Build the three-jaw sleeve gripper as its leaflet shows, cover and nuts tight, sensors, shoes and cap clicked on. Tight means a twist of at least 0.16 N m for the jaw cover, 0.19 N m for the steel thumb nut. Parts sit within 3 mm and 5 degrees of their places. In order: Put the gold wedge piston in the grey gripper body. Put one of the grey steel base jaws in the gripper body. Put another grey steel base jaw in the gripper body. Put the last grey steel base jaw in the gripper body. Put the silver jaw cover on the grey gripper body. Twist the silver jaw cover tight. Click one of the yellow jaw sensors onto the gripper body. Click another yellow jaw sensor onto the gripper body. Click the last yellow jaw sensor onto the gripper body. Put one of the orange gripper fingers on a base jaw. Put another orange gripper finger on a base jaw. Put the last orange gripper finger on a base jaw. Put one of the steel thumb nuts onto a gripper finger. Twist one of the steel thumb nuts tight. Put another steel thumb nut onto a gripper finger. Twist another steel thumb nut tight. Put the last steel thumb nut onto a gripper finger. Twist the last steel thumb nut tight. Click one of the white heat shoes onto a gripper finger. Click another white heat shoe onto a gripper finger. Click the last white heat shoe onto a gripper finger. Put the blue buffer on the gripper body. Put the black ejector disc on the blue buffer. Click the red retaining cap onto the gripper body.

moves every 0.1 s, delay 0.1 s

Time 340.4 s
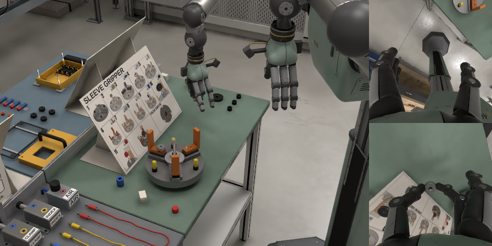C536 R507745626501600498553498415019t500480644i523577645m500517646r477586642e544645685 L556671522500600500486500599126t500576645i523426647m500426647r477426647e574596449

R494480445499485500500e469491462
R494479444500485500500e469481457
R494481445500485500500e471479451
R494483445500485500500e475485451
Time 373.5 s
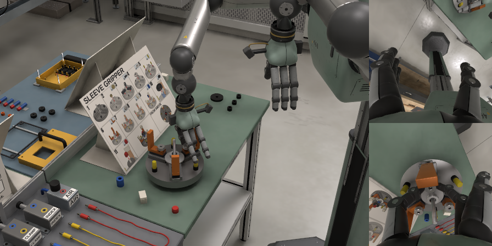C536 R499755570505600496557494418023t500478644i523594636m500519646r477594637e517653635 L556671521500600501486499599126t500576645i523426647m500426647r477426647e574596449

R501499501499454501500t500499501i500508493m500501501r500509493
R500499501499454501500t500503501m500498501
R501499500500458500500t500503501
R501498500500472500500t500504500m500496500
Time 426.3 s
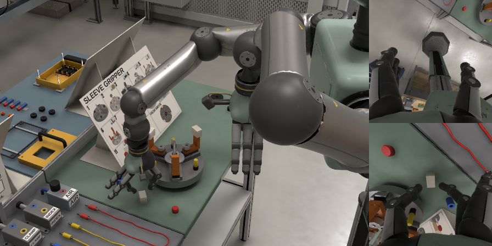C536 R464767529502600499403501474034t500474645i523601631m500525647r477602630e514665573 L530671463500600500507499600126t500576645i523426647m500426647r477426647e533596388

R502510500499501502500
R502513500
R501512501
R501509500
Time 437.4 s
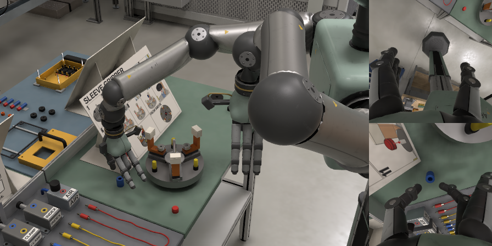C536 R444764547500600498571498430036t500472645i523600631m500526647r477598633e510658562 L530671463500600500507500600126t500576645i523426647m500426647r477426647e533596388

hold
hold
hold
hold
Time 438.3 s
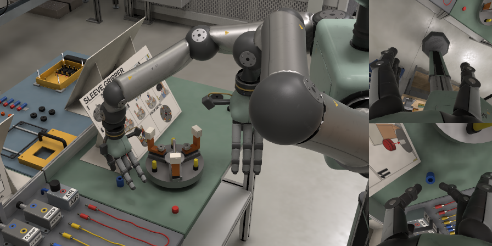C536 R444765547500600498571499430036t500472645i523600631m500526647r477598633e510658562 L530671463500600500507499600126t500576645i523426647m500426647r477426647e533596388

hold
hold
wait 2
R502505501500500499500
R502511501501500498500
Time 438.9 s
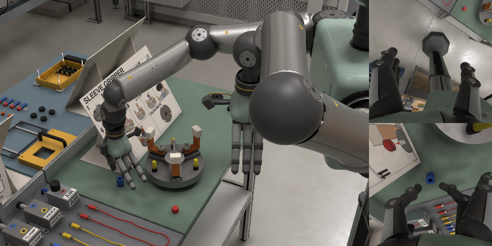C536 R444765547500600498571499430036t500472645i523600631m500526647r477598633e510658563 L530671463500600500507500600126t500576645i523426647m500426647r477426647e533596388

R502514500501500498500
R501511500
R503509500
R503506501t500501500i500503498m500498500
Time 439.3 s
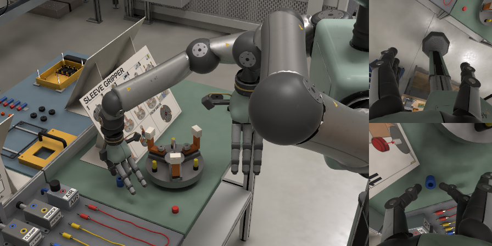C536 R444772547503600499571497430036t500472645i523600631m500526647r477598633e511665555 L529671462500600501507499600126t500576645i523426647m500426647r477426647e533596388

R503503501t500505500m500494500
R502501501t500508500m500491500
Rt500510500m500494500
R503499500t500505500m500494500
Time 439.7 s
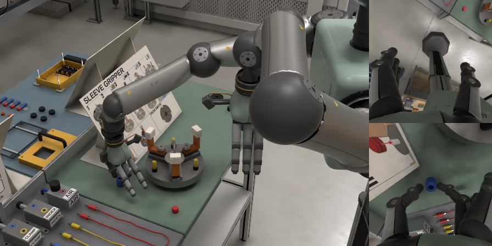C536 R444773547503600499571497430025t500477645i523602629m500520647r477598633e511667553 L530671463500600500507500600126t500576645i523426647m500426647r477426647e533596388

Rt500505500
Rt500501499i500499501m500494498
Rt500505498i500495504m500489496r500502498
Rt500508497i500494505m500485494r500498501
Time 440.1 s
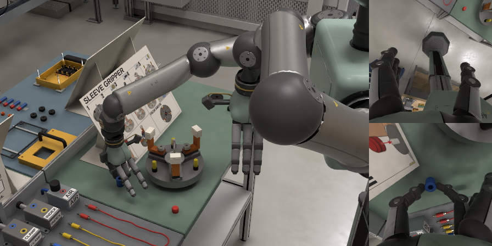C536 R444773547503600499571498430021t500480645i523602629m500518647r477598633e511667553 L530671462500600501507499600126t500576645i523426647m500426647r477426647e533596388

Ri500494505m500487495r500496503
Rt500509497i500494505m500487495r500496503
Ri500494505r500497502
Ri500493505
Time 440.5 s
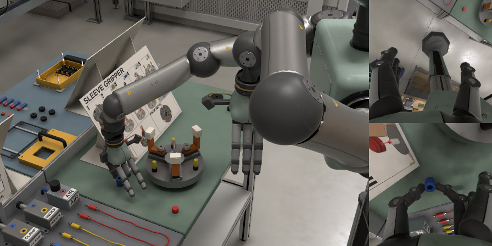C536 R444773547503600499571498430019t500480645i523595636m500517646r477590639e511667553 L530671462500600501507499600126t500576645i523426647m500426647r477426647e533596388

Ri500493504
hold
Ri500494503r500502499
Ri500493504
R503495500
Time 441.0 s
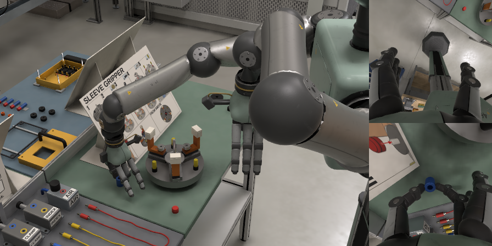C536 R444773547503600499571498430019t500480645i523586641m500517646r477586642e511667553 L530671462500600500507499600126t500576645i523426647m500426647r477426647e533596388

R503489500i500494503
R503474501
R505460502
R511455504
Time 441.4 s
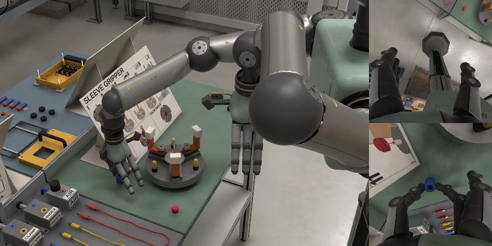C536 R444768547502600499571498430019t500480645i523579645m500517646r477588640e510662557 L530671462500600501507499600126t500576645i523426647m500426647r477426647e533596388

R518457506
R524457508
R528459509499501499500e512467538
R531460509
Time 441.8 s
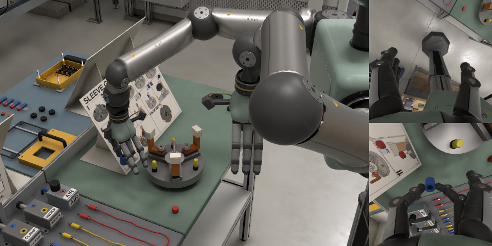C536 R450749549501600499571499430019t500480645i523579645m500517646r477589640e512646575 L530671463500600501507499600126t500576645i523426647m500426647r477426647e533596388

R534463510
R541471513
R549481516500501500500
R553491518
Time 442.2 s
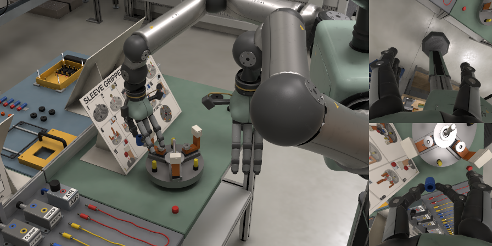C536 R465733554501600499571498429019t500480645i523579645m500517646r477589640e521634593 L530671462500600501507499600126t500576645i523426647m500426647r477426647e533596388

R553498517e528497536
R542505513
R528510509500501499500
R514511504
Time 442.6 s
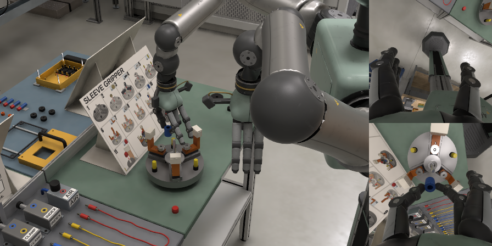C536 R486732561500600499570499429019t500480645i523579645m500517646r477589640e534633609 L530670463500600500507500600126t500576645i523426647m500426647r477426647e533596388

R504508500500500499500
hold
R501501499
hold
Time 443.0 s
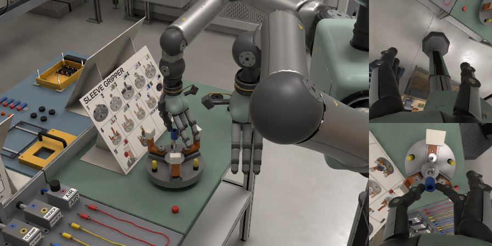C536 R489736562501600499570498428019t500480645i523579645m500517646r477589640e535635611 L529671463500600500507500600126t500576645i523426647m500426647r477426647e533596388

R502499500
hold
hold
R500499499
